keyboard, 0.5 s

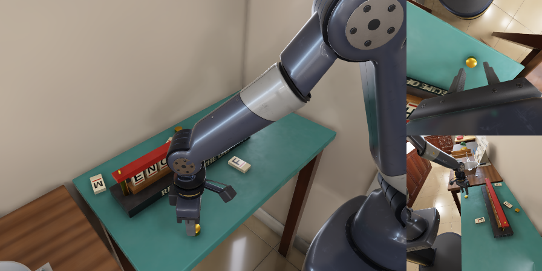R -45 566 382, -2 100 1, -6 1 -100, 44. Camera 626, -2 62 78, 100 3 0

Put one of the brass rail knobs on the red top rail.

> d1 f5 w1 l1
